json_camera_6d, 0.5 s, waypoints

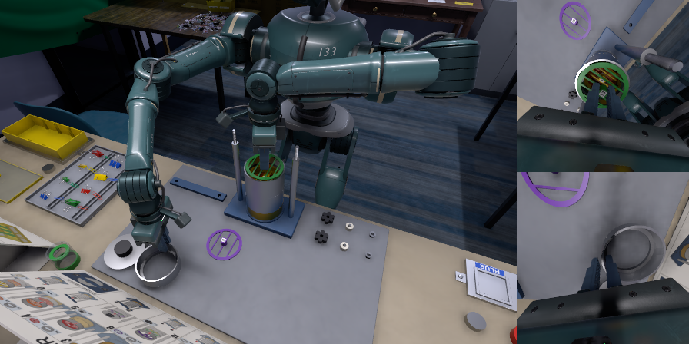R -233 176 722, 2 71 70, -11 70 -71, 12. L 14 -25 696, 2 71 70, 2 -70 71, 14. Base. Camera 672, -2 -71 -70
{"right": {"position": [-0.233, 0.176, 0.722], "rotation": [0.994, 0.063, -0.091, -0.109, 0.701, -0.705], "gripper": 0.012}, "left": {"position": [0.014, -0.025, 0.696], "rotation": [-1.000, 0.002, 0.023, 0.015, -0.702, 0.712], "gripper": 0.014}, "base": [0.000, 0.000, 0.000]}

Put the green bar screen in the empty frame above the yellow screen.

{"right": {"position": [-0.232, 0.182, 0.727], "rotation": [0.994, 0.063, -0.090, -0.108, 0.700, -0.706], "gripper": 0.012}, "left": {"position": [0.015, -0.006, 0.715], "rotation": [-1.000, 0.002, 0.023, 0.015, -0.702, 0.712], "gripper": 0.000}, "base": [0.000, 0.000, 0.000]}
